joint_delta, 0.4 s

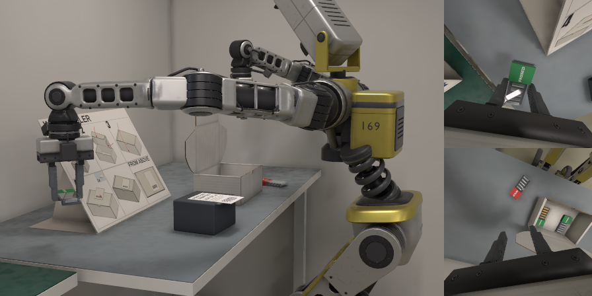R joints 105 47 -80 106 -73 107 -154, 400 -191 992, 0 0 -100, -60 80 0, 48. L joints 107 60 -116 44 -76 88 -58, 476 582 879, 0 0 -100, -64 -77 0, 41. Torso joints 297. Base. Camera -344 1551 1143, 42 -90 -14, -91 -42 -1

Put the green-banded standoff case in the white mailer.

R500501500500500500500500 L500498500497500501499460 B439499519
